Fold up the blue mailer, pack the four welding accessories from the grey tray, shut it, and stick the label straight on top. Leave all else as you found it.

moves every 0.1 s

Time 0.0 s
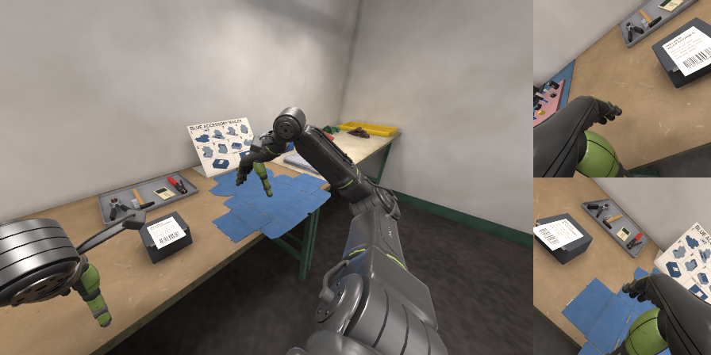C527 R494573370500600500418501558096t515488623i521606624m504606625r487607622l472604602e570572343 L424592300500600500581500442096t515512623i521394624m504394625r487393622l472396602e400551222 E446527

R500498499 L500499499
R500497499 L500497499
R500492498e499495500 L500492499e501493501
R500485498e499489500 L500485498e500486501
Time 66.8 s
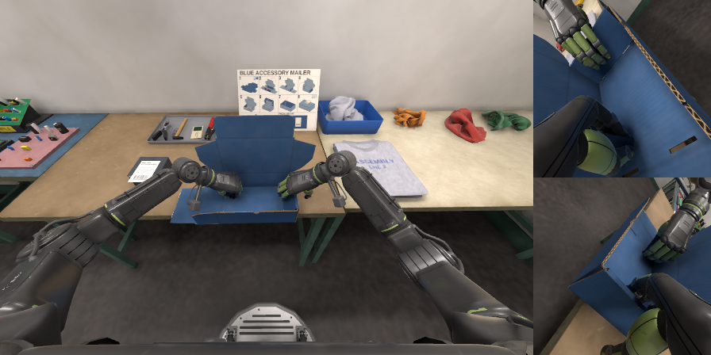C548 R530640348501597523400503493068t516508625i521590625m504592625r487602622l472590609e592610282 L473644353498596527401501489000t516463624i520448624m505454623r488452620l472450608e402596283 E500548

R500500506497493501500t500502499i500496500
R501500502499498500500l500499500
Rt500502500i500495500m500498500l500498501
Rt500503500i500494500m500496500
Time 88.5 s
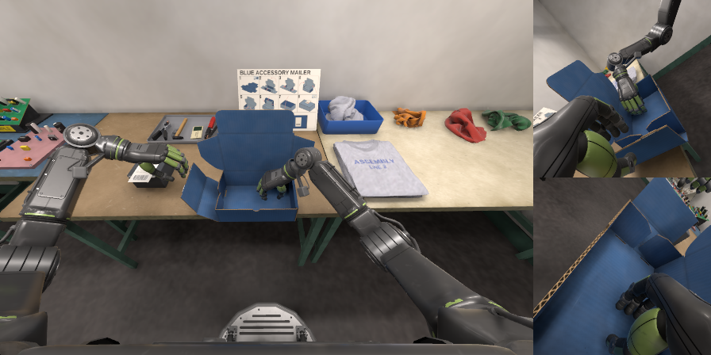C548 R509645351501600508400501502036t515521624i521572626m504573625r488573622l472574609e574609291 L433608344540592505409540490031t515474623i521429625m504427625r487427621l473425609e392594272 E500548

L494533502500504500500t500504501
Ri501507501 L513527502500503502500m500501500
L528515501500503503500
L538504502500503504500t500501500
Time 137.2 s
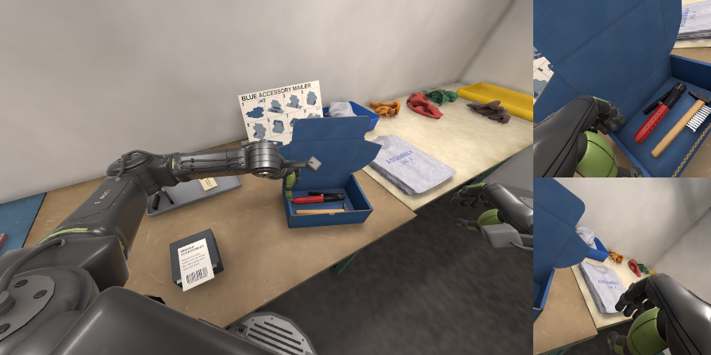C546 R608587304512591539528459587029t515525624i521569625m504569625r488569621l473571609e617608217 L522614342525596490466499406063t515492624i521414626m504414625r487413622l472412609e425578321 E518546

L450497500498514493500
L452498510500514497500t500501500m500499500
L455500520502513501500l500499500
L457501527504512504500
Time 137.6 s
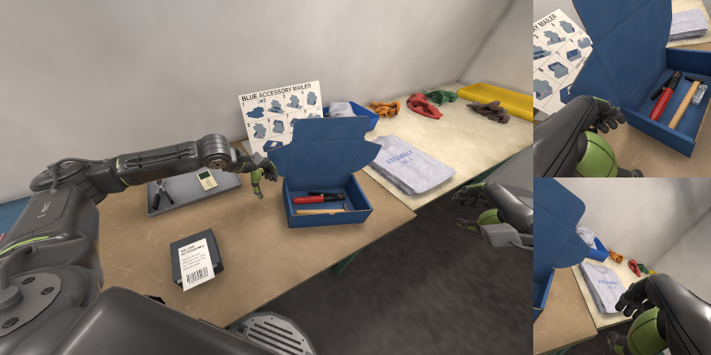C546 R608587304512591539528459587029t515525624i521569625m504569625r488569621l473571609e618608218 L502613346527595485448501415067t515494624i521412625m504412625r487411622l473411609e404574309 E518546

L457502529505512506500
L457502530505512506500e485487489
L457502529505513506500
L457502529505513506500
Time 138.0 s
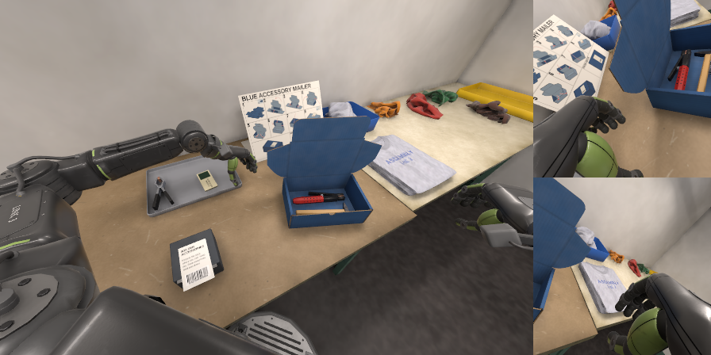C546 R608587304512591539528459587029t515525624i521569625m504569625r488569621l473571609e618609217 L483615359516598487433501426068t515495624i522412625m504412625r487411622l472410609e397569304 E518546

L456503528505511506500
L456504527506509506500
L455505524506507505500
L454506522507504504500
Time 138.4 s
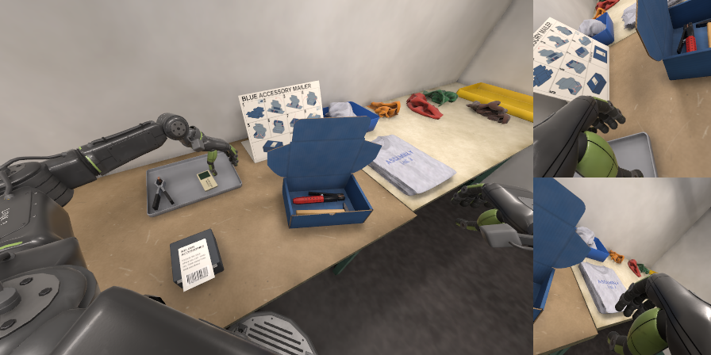C546 R608587304512591539528459587029t515525624i521569625m504569625r488569621l473571609e618609217 L464617371507600493423501436068t515495624i522412625m504412625r487411622l472410609e395568301 E518546

L455509520507503504500
L459514517505503503500
L465519515504504502500
L471526513502506501500
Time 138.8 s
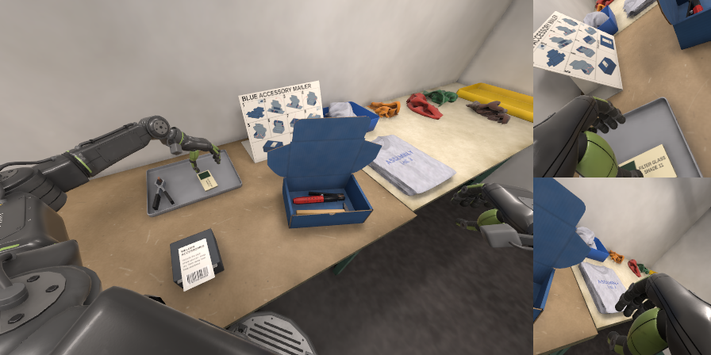C546 R608587304512591539528459587029t515525624i521569625m504569625r488569621l473571609e618609217 L446623380503600501420503440068t515495624i522412625m504412625r487411622l472410609e393570299 E518546

L480523508501506501500
L491511503
hold
L501498498
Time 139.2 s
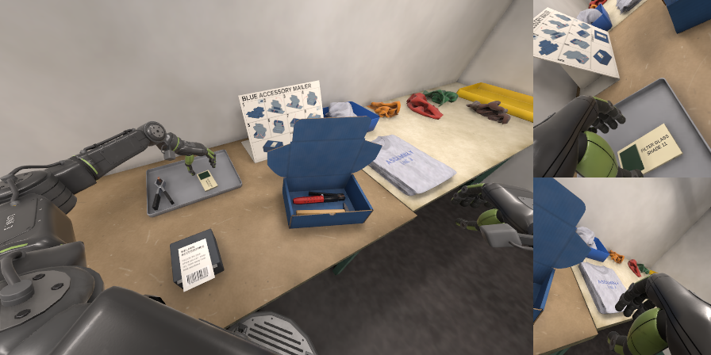C546 R608587304512591539528459587029t515525624i521569625m504569625r488569621l473571609e618609217 L441630382502600501417503445068t515495624i522412625m504412625r487411622l472410609e395572300 E518546

hold
hold
hold
L502499499
hold
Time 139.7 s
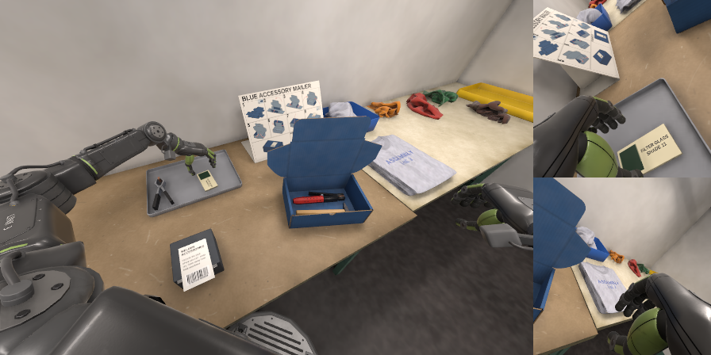C546 R608587304512591539528459587029t515525624i521569625m504569625r488569621l473571609e618609217 L441630382502600502417503444068t515495624i522412625m504412625r487411622l472410609e395572300 E518546

hold
hold
L501511498e501501501
L501523498500499500500e503505502
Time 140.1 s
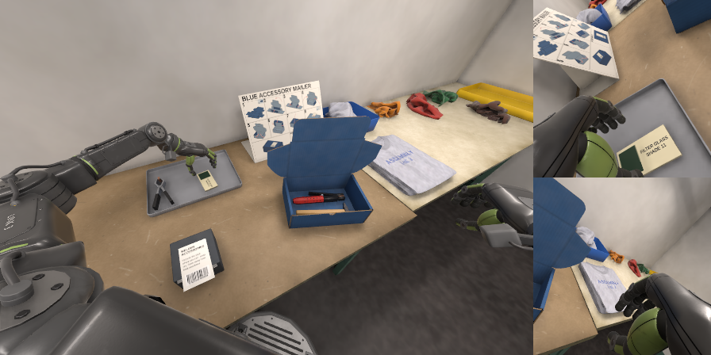C546 R608587304512591539528459587029t515525624i521569625m504569625r488569621l473571609e618609217 L441632382502600501417502444068t515495624i522412625m504412625r487411622l472410609e395572300 E518546

L501525499
L501522499
L501520498
L500517499
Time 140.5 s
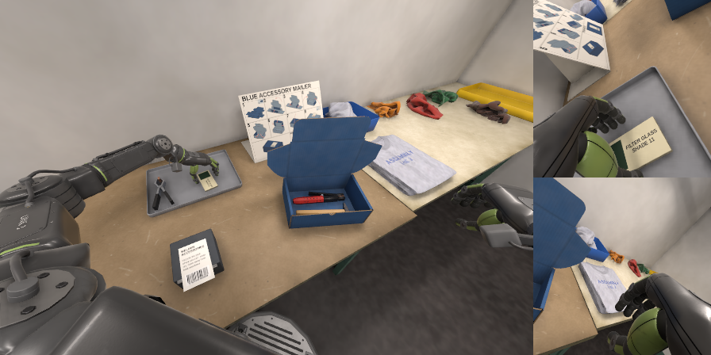C546 R608587304512591539528459587029t515525624i521569625m504569625r488569621l473571609e618609217 L442642382502600501417503444068t515495624i522412625m504412625r487411622l472410609e397576301 E518546

L500510499
hold
hold
hold
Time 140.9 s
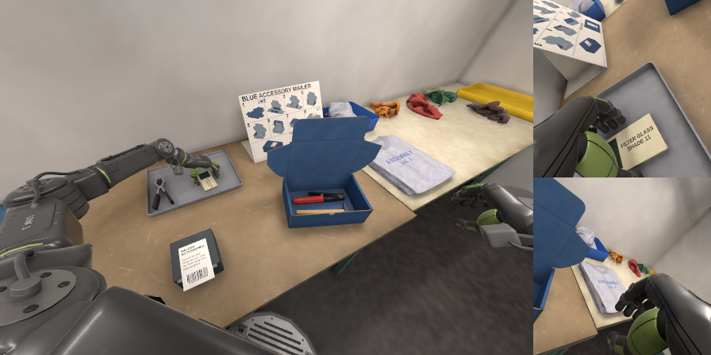C546 R608588304512591539528459587029t515525624i521569625m504569625r488569621l473571609e618609217 L442645382502600501417502444068t515495624i522412625m504412625r487411622l472410609e397577302 E518546

L499500499
L499499499t500494500i499505500m500505500r500505500l500505500
hold
L500499499t500494500m500505500r500505500l500505500
Lt500494500i500505500m500505500r500505500l500505500
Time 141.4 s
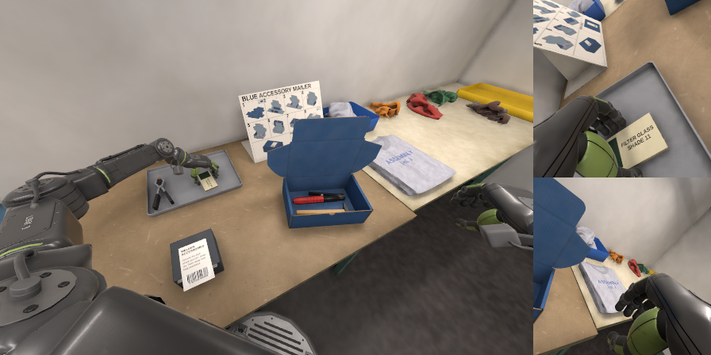C546 R608587304512591539528459587029t515525624i521569625m504569625r488569621l473571609e618609217 L442645382502600501417502444060t515491624i521417626m504417625r487417622l472415609e397577302 E518546

Lt500494500i500505500m500505500r500505500l500506500
Li500505500m500505500r500505500l500505500
Lt500495500i500505500m500505500r500505500l500505500
Lt500499500i500505500m500501500r500505500l500506500
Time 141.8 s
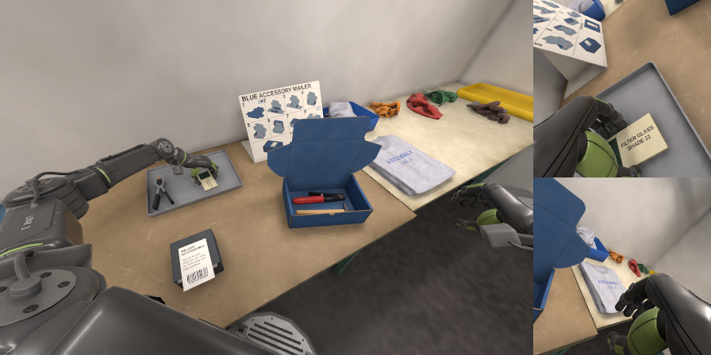C546 R608587304512591539528459587029t515525624i521569625m504569625r488569621l473571609e618609217 L442645382502600501417502444052t515489624i521422626m504422626r487423622l472423609e397577301 E518546

Lt501494500i500502500m500501500r500505500l500503500
Lt501481498i500507499m500504499r500503500
Lt502469494i500513497m500508498r500503499
Lt502466493i500515497m500509498r501504499
Lt502466492i500518496m500511497l500502500
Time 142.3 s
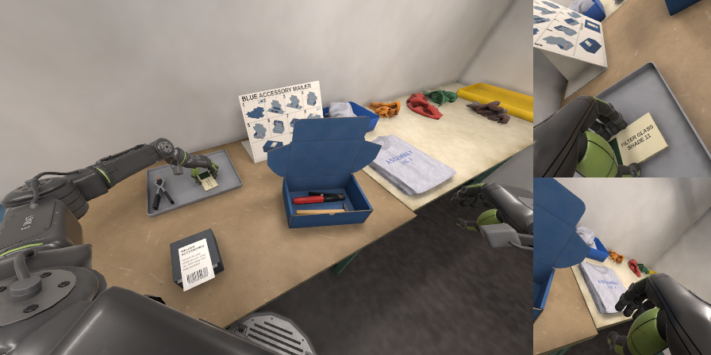C546 R608587304512591539528459587029t515525624i521569625m504569625r488569621l473571609e618609217 L442644382502600502417503444049t515486624i521423625m504422625r488425621l472425609e397577301 E518546

hold
hold
Lt501472494i499516497m501510498
Lt501478496i499511498m501507499
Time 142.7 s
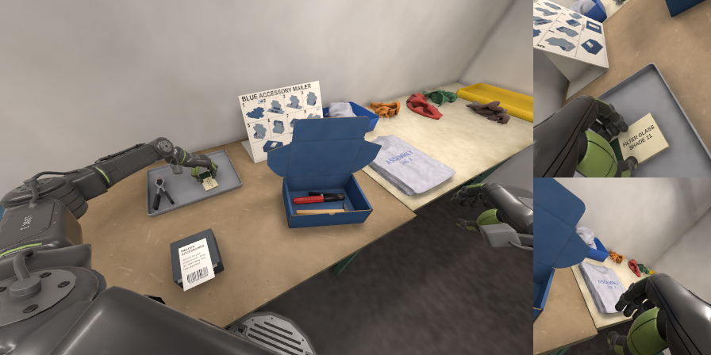C546 R608587304512591539528459587029t515525624i521569625m504569625r488569621l473571609e618609218 L442644383502600502418503444037t515479623i521428625m504424625r488428621l472427609e397577302 E518546

L500503499
L500500499t502484497r500502500
L500495499t502483496i500509498
L500491499t502481496
L501488499t502480495i500510498m500507498r500502500
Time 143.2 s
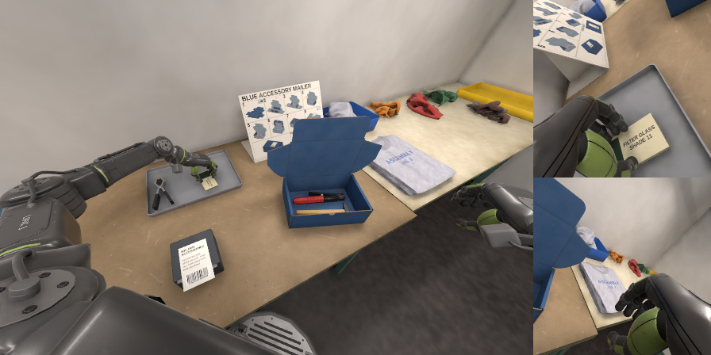C546 R608587304512591539528459587029t515525624i521569625m504569625r488569621l473571609e618609217 L442642382502600501417502444038t515478624i521428625m505424625r488430621l472427609e397576301 E518546

L501491498
Lt502478494i499512498m500508498r500502500
hold
Lt502476493i500513497r499499500
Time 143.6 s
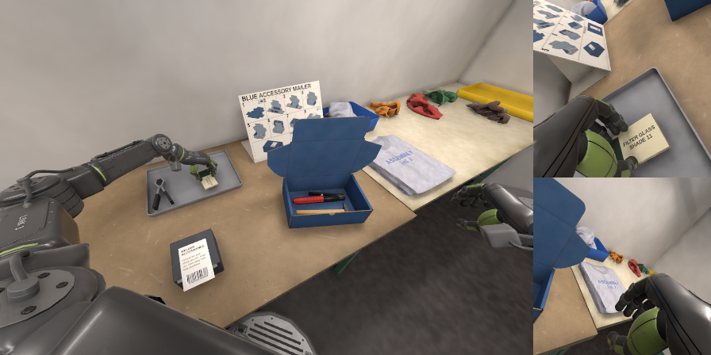C546 R608587304512591539528459587029t515525624i521569625m504569625r488569621l473571609e618609217 L442640382502600501417503444038t515478624i521427625m504424625r488432621l472427609e396576301 E518546

L500496499
L501485499
L503473498500499500500
L508465496500497500500
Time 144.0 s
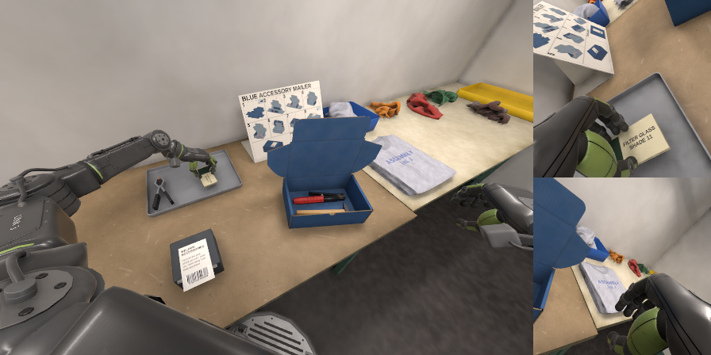C546 R608587304512591539528459587029t515525624i521569625m504569625r488569621l473571609e618609217 L442635382502600501418503443038t514478624i521427625m505424625r487431621l472427609e395573300 E518546

L514463492500496500500m499509498r500501500
L523464488499495500500
L532469485498495499500
L540477482497497499500e502493504
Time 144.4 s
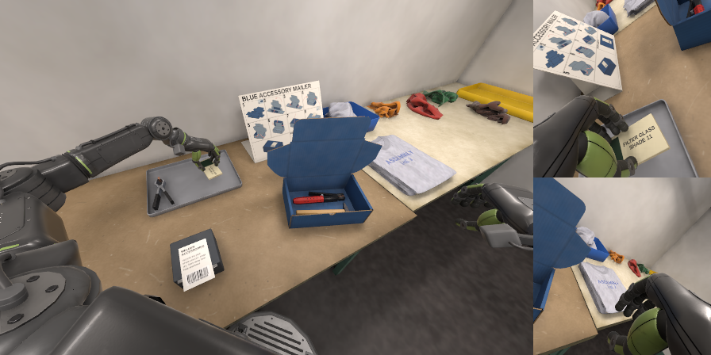C546 R608587304512591539528459587029t515525624i521569625m504569625r488569621l473571609e618609217 L451620378502600500422502437038t514478624i521427625m505423626r487432621l472427609e393569299 E518546

L546484479496498498500r500499500e506496508
L548488476495496497500e507497509
L547491473495494496500
L545493470495490496500
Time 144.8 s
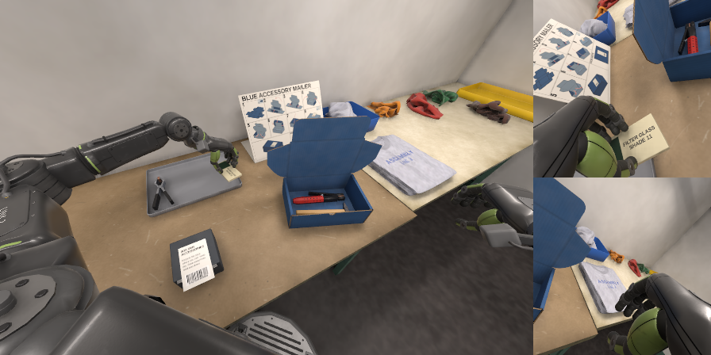C546 R608587304512591539528460587029t515525624i521569625m504569625r488569621l473571609e618609217 L471615367506600494426501433038t514478624i521427625m504423626r487431621l472427609e395567302 E518546

L544494468495487495500r500501500
L544495467496485495500
L544496468496484495500
L544496470496484495500
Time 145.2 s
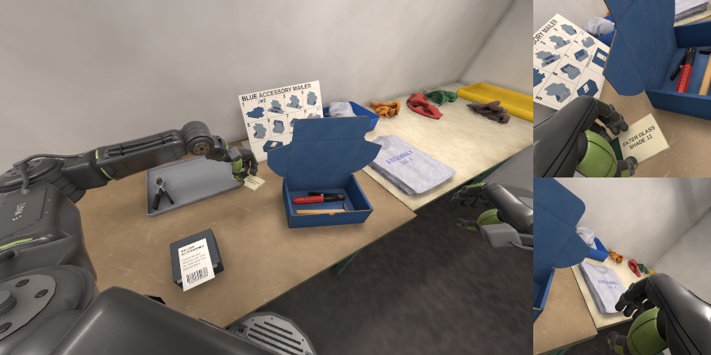C546 R608587304512591539528459587029t515525624i521569625m504569625r488569621l473571609e618608217 L491613354515598490442501419038t514478624i521427625m504423626r487432621l472427609e400569306 E518546

L544496472497484496500r500499500
L546498480499484499500
L549499488501484503500
L551500496502483505500e566507532
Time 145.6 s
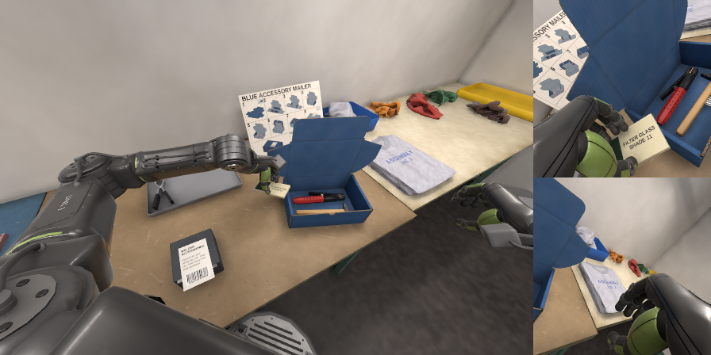C546 R608587304512591539528459587029t515525624i521569625m504569625r488569621l473571609e618608218 L511613346518598493463500407038t514478624i521427625m504423626r487431621l472427609e417575317 E518546

L551501500503483507500r500501500
L551501501504483507500
L551501500504483507500
L550501500504483507500
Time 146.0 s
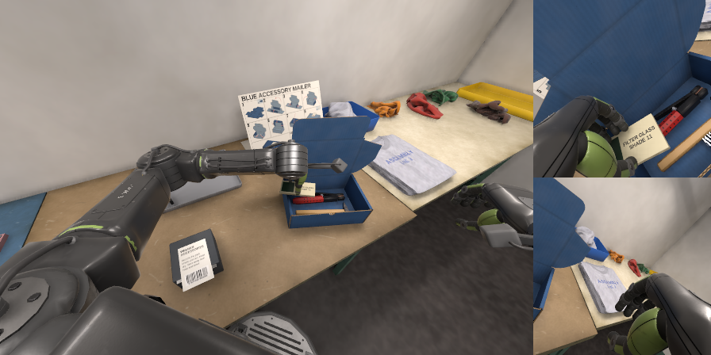C546 R608587304512591539528459587029t515525624i521569625m504569625r488569621l473571609e617608217 L533614346509600501488502401038t514478624i521427625m504423626r487432621l472427609e448577326 E518546

L548503501504484507500r500499500
L542510503506488506500e563497491
L534519504508492504500e549501488
L523529505508495502500
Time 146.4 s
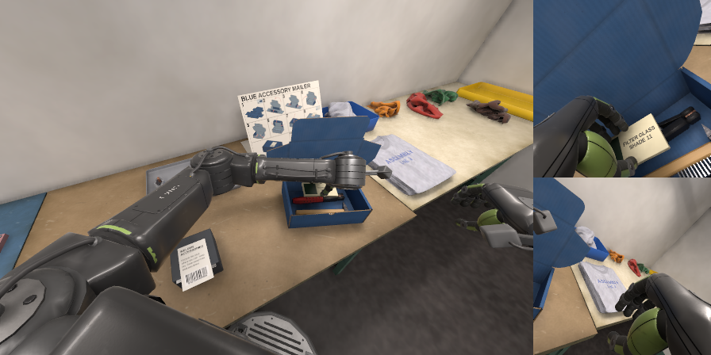C546 R608588304512591539528459587029t515525624i521569625m504569625r488569621l473571609e617608217 L551619348499599510506510401038t514478624i521427625m504423626r487431621l472427609e475577323 E518546

L513535504507499500500r500501500
L505533503
L500528502502500500500
L499522500501500500500
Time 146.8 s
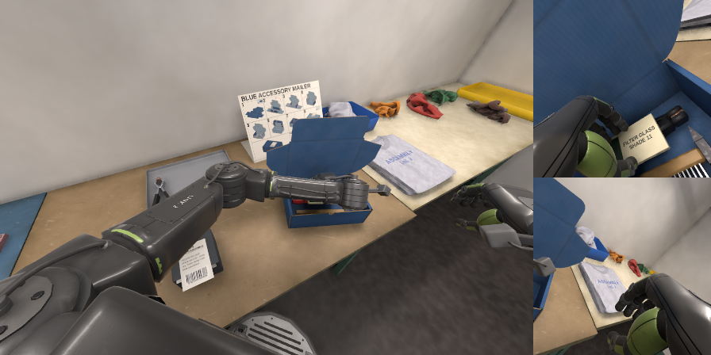C546 R608587304512591539528459587029t515525624i521569625m504569625r488569621l473571609e617608217 L555633350498599517508517402038t514478624i521427625m504423626r487432621l472427609e481583319 E518546

L499517499r500499500
L499508499
L498502499
L498501500
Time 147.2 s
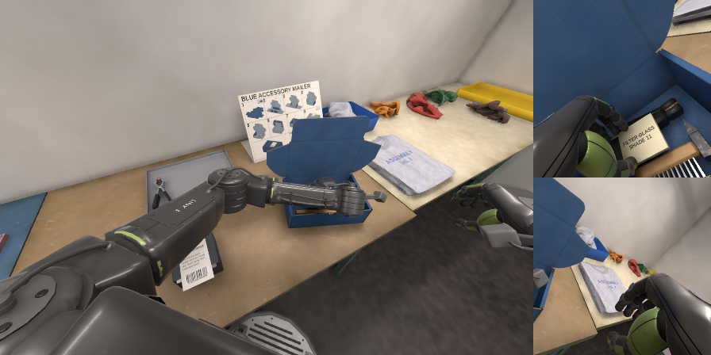C546 R608587304512591539528459587029t515525624i521569625m504569625r488569621l473571609e617609218 L555637350499598518508518402038t514478624i521427625m504423626r487431621l472427609e481586318 E518546

Lr500501500
L498501500
L498503498
L498504496t503477494r500499500
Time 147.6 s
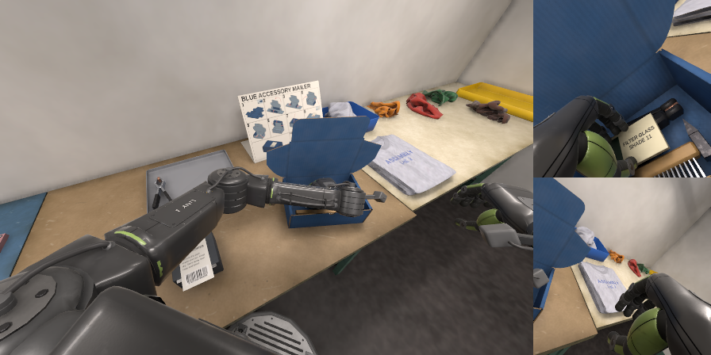C546 R608588304512591539528459587029t515525624i521569625m504569625r488569621l473571609e617609218 L555637350499598518508518402038t514478624i521427625m504423626r487432621l472427609e481586318 E518546

Lt503485496i499508498m500505498r500495501l500497501
L498504499t502501500i500496500m500497499r500488501l501493501
Lt501513501i500488500m500492500r500484500l500487500e501499500
Lt501515500i500487500m500491500r500488500
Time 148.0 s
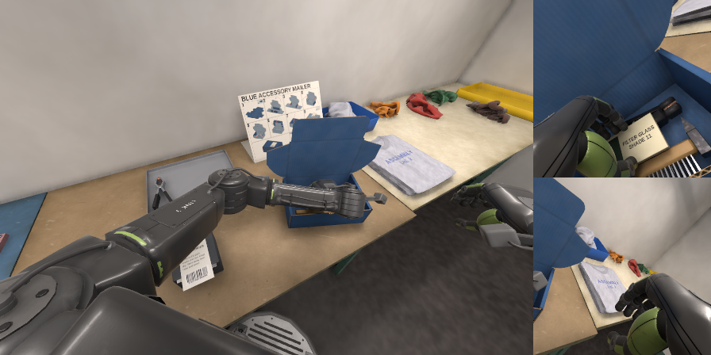C546 R608588304512591539528459587029t515525624i521569625m504569625r488569621l473571609e617609218 L556637349499598518508518402041t514479624i521426625m504420625r487421622l473419610e481586318 E518546

Lt501517500i500485500r500493500
Lt500507500i500491500m500497500l500497500
Lt500501500i500497500
Li500502500
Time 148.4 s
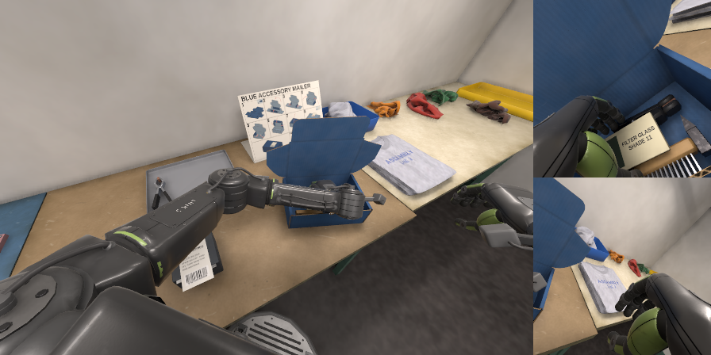C546 R608588304512591539528459587029t515525624i521569625m504569625r488569621l473571609e617609217 L555639349498598517508517402067t515494624i521410625m504414625r487414622l472411609e481586318 E518546

Lt500498500i500504500
hold
Lm500501500
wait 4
L498498499
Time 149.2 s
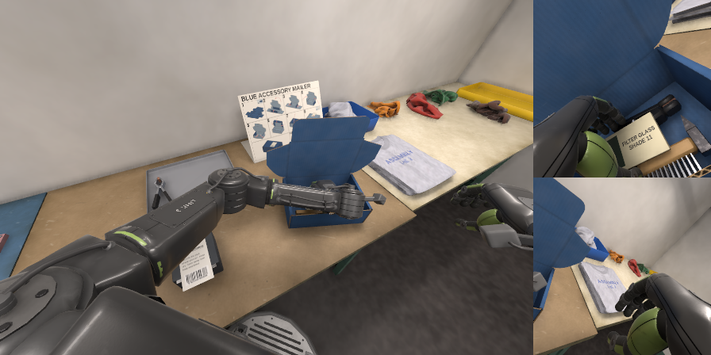C546 R608588304512591539528459587029t515525624i521569625m504569625r488569621l473571609e617609217 L555638349498599517508517402063t515492624i521414625m504414625r487414622l472412610e481586318 E518546

hold
L498499500
hold
hold
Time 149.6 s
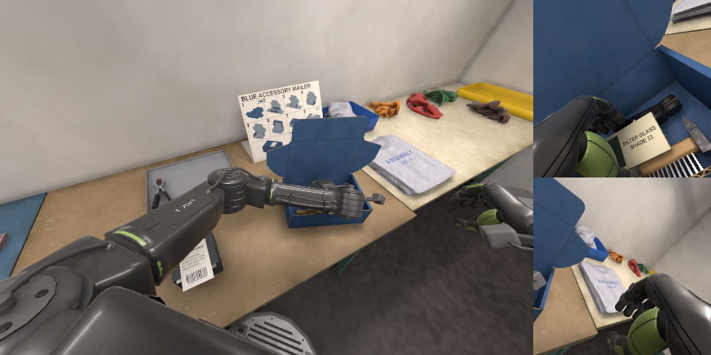C546 R608588304512591539528459587029t515525624i521569625m504569625r488569621l473571609e617609217 L555638349498599517508517402063t515492624i521414625m504414625r487414622l472412610e480586318 E518546

L498484499
L498469499498500500500t500498500i500501500r500501500l500501500
L495462500494502499500t500499500m500501500l500499499e494481510
L490463500490504499500t500498500m500501500r500502500l500502500e486480512
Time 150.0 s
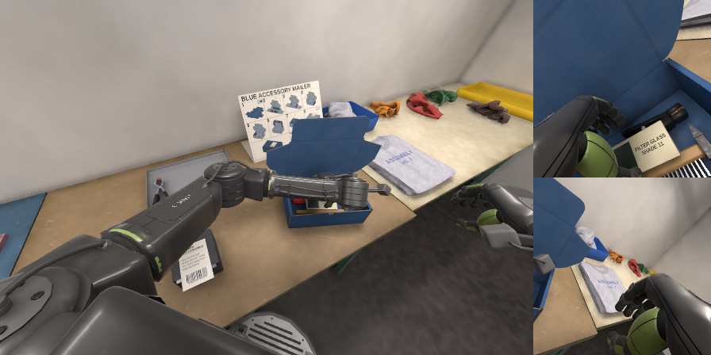C546 R608588304512591539528459587029t515525624i521569625m504569625r488569621l473571609e617609217 L554628349499599513507513401062t515491624i521415625m504415625r487415622l472413610e479581321 E518546

L480466500489507497500t500494500i500504500m500502500e472484514
L470473500489510495500t500498500i500503500m500503500r500502500l500503500
L458483499492512492500t500496500i500503500m500501500
L450491498495513490500t500500501m500502500r500502500l500502500
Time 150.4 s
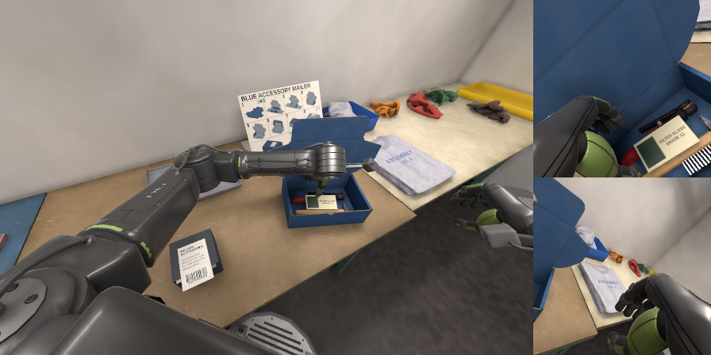C546 R608588304512591539528459587029t515525624i521569625m504569625r488569621l473571609e617609217 L542617349507600499493499400056t515488624i521418625m504417625r487416622l472415609e460577326 E518546

L445494497497514489500t500496500i500502500m500501500l500501500
L445494497497515489500t500499500m500503500r500502500l500502500e419501488
L445495496497515489500t500496499i500502500m500501500e422495480
L446495497497515489500t500501500m500502500r500502500
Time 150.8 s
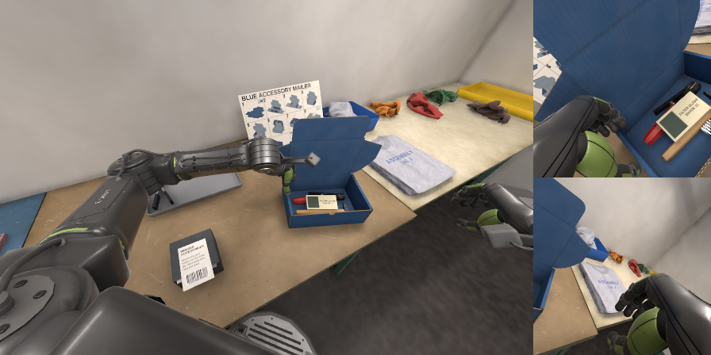C546 R608587304512591539528459587029t515525624i521569625m504569625r488569621l473571609e617609217 L520614347522597492471498404051t515485624i521420625m504419625r487418622l472417609e426578321 E518546

L447495501498515491500t500501500l500501500
L448496507499515494500
L451499516501514498500
L455501524503514502500
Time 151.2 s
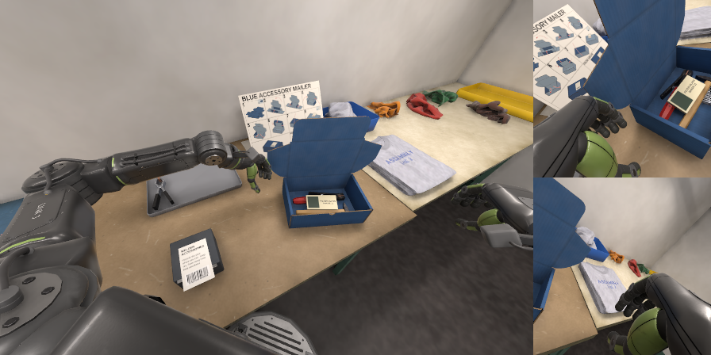C546 R608587304512591539528459587029t515525624i521569625m504569625r488569621l473571609e618609217 L498613350527595485451501413051t515486624i521420625m504420625r487420622l472418609e402573307 E518546

L457502528505515506500
L458502530506516507500
L457503530506516508500
L457503528506515507500
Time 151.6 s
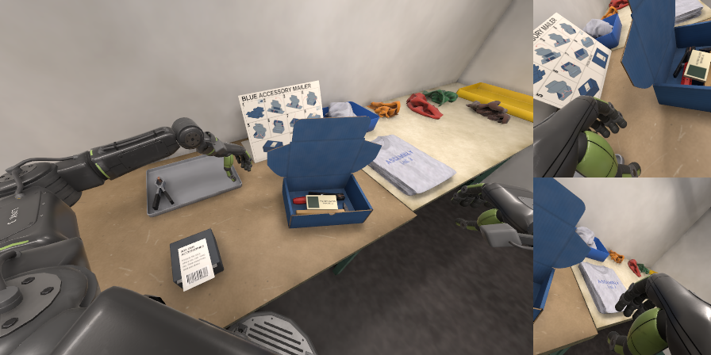C546 R608587304512591539528459587029t515525624i521569625m504569625r488569621l473571609e618609217 L479615363515598487432501427051t515486624i521420625m504420625r487420622l472418609e397570303 E518546

L455503522506513506500
L452503514506512505500
L450502505505510503500e486491486
L448503498504509502500
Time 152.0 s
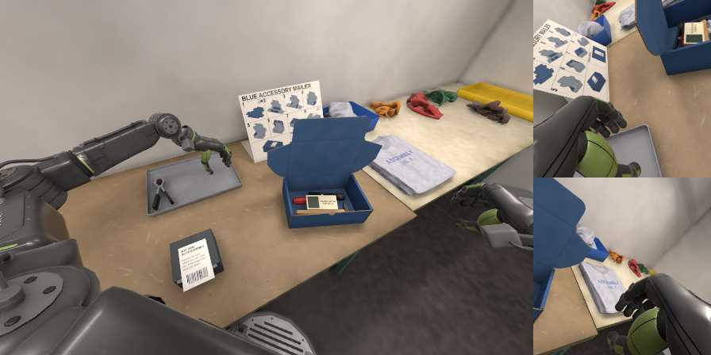C546 R608587304512591539528459587029t515525624i521569625m504569625r488569621l473571609e618609217 L459617370507600493420501440051t515486624i521420625m504420625r487420622l472418609e392567299 E518546

L446503496504508502500
L446503495504508502500
L447502495503508501500
L447502495503508501500
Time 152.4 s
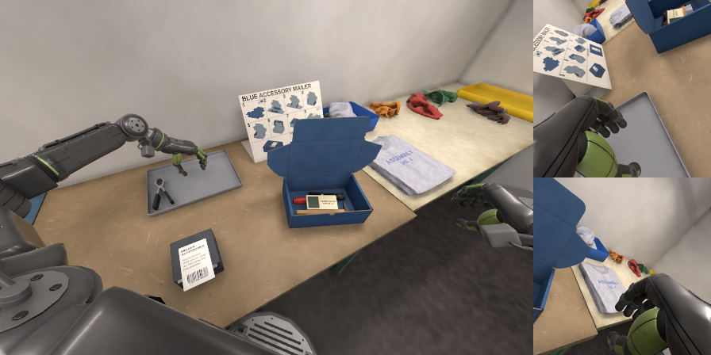C546 R609587304512591539528459587029t515525624i521569625m504569625r488569621l473571609e618609217 L436618369504600498413503450051t515486624i521420625m504420625r487420622l472418609e386564290 E518546

L448504495503508501500
L451506495503507501500
L455511495502507501500
L459515496501506501500
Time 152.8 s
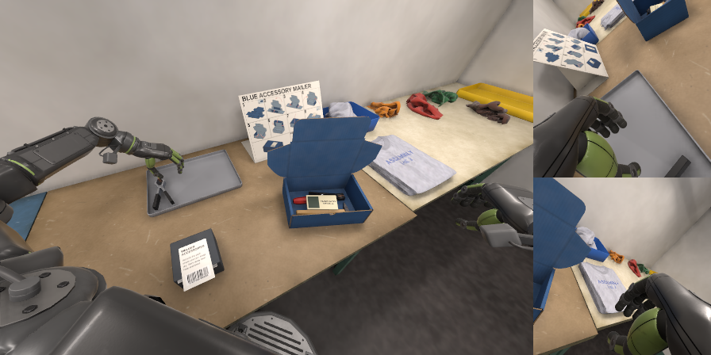C546 R609587304512591539528459587029t515525624i521569625m504569625r488569621l473571609e618609217 L414622367504600501409504460051t515486624i521420625m504420625r487420622l472418609e384563287 E518546

L462517497500506501500
L466517497500505501500
L480510497500503500500
L494503498
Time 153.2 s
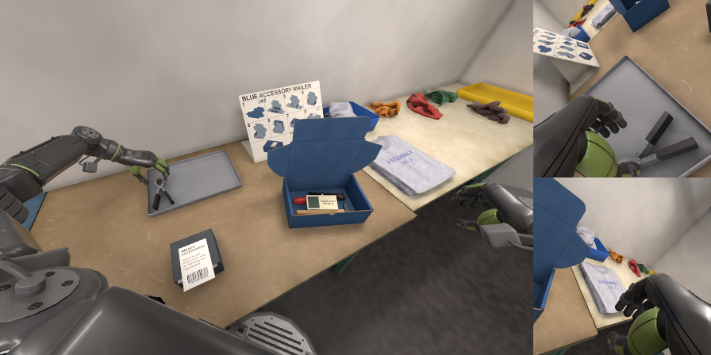C546 R609587304512591539528459587029t515525624i521569625m504569625r488569621l473571609e618609217 L400629366504600501406504466051t515486624i521420625m504420625r487420622l472418609e386566289 E518546

hold
hold
L500498499
hold
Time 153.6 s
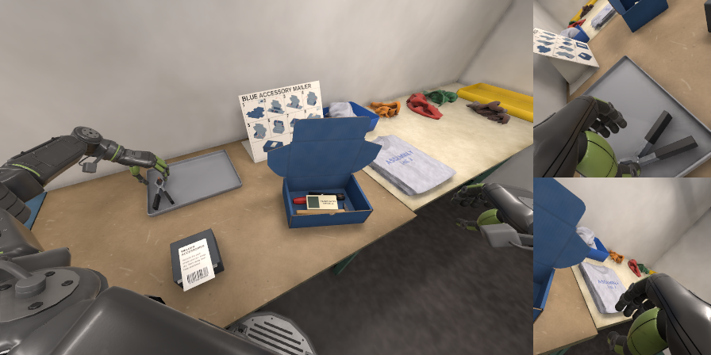C546 R609587304512591539528459587029t515525624i521569625m504569625r488569621l473571609e618609217 L400629366504600501406504466051t515486624i521420625m504420625r487420622l472418609e386567289 E518546

L499505500
L498517500500499501500
L498524500
L499523500500499500500
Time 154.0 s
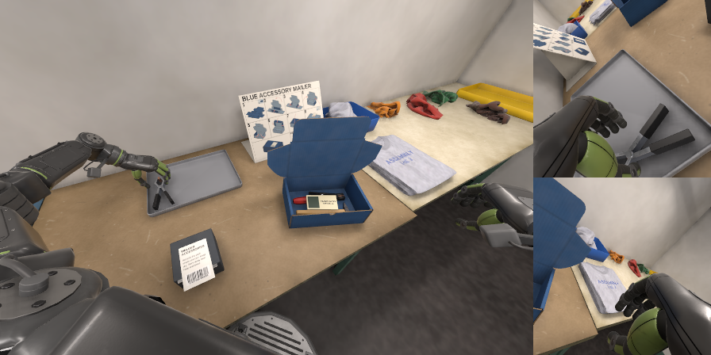C546 R609587304512591539528459587029t515525624i521569625m504569625r488569621l473571609e618609217 L399635366503600501406503465051t515486624i521420625m504420625r487420622l472418609e387569291 E518546

L500521500e505507506
L501519499
L500513499
hold
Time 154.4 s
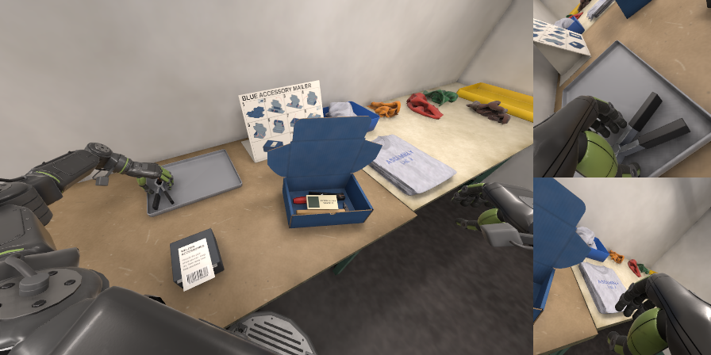C546 R609587304512591539528459587029t515525624i521569625m504569625r488569621l473571609e618608218 L399644367504600501406504465051t515486624i521420625m504420625r487420622l472418609e389572293 E518546

L501500499
hold
hold
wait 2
L502498499
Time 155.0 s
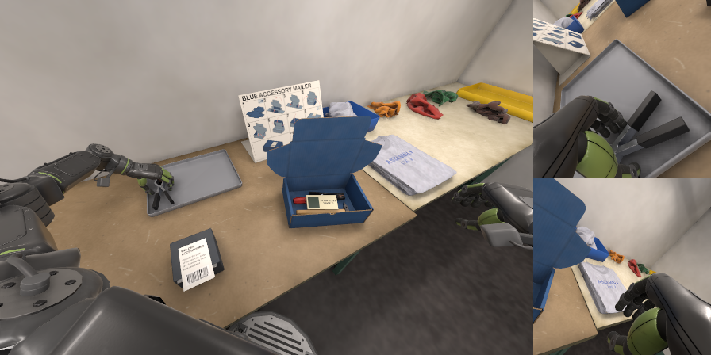C546 R609587304512591539528459587029t515525624i521569625m504569625r488569621l473571609e618608218 L399644367503600501406504465051t515486624i521420625m504420625r487420622l472418609e389572293 E518546

hold
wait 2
L501498499t500495500i500505500m500505500r500505500l500505500
hold
Li500505500m500505500r500506500
